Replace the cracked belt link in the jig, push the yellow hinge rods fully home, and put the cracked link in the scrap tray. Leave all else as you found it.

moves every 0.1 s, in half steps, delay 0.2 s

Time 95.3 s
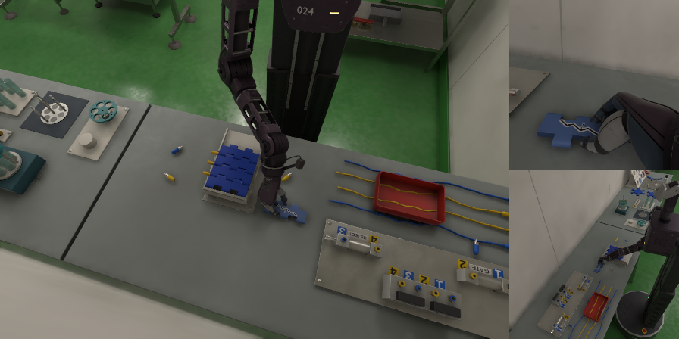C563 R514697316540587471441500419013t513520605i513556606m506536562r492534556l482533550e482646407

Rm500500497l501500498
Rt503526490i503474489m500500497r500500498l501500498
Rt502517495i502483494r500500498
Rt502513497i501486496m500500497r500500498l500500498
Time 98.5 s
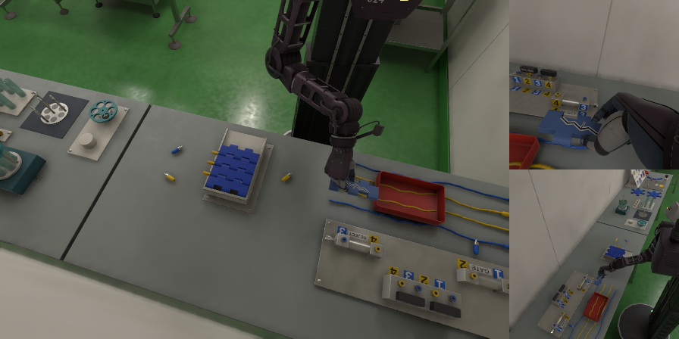C563 R568672327542587474447500415011t514523604i512555605m506538553r491536547l482535543e527645415

B480548512
B484539510
B488529507
B493518505
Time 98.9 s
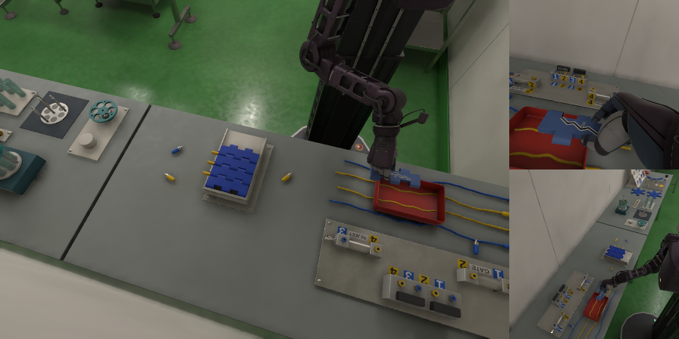C563 R595672334543587476451500413011t514523604i512555605m506538553r491536547l482535543e549645420

hold
hold
hold
hold
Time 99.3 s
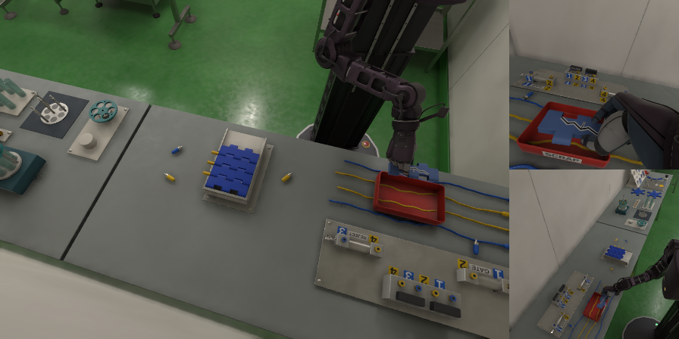C563 R603672336543587476452500412011t514523604i512555605m506538553r491536547l482535543e554645421

hold
hold
hold
hold
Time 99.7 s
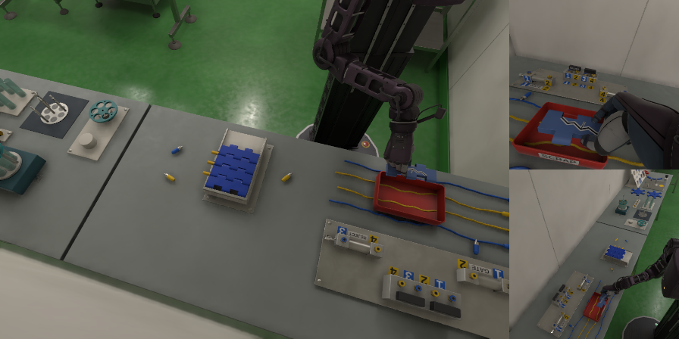C563 R602672336544587476452500412011t514523604i512555605m506538553r491536547l482535543e554645421

R501502496
R510512487500504500500
R518522470500506500500
R523532457500510500500e524498460
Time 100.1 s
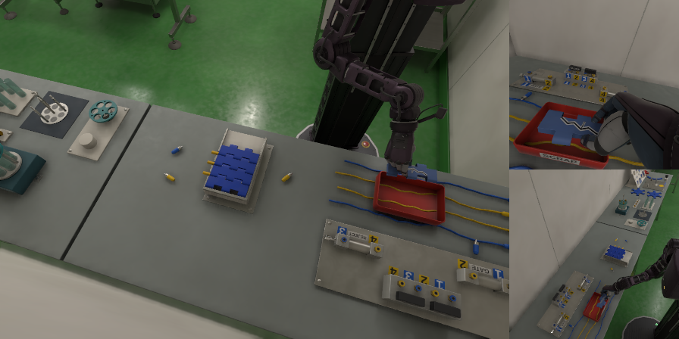C563 R602673336544587476452500412011t514523604i512555605m506538553r491536547l482535543e555645421

R523536451498510499500e513492445
R521534457498510499500t501528489e506490446
R516528465500508500500e511492459
R512516481
